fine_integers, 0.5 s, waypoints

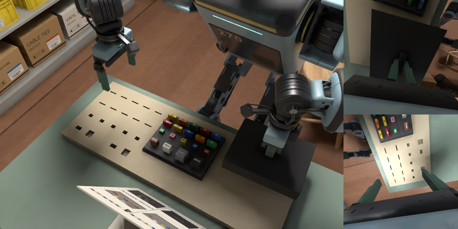R 517 -175 212, 0 0 -100, 99 11 0, 110. L 428 268 119, -2 -1 -100, -99 -15 2, 13. Camera 941 368 819, -49 -42 -76, -61 79 -3
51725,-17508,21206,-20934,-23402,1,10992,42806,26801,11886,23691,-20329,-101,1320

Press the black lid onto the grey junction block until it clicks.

51736,-17523,21175,-20931,-23400,2,10992,48851,8511,13322,23490,-20579,-94,0
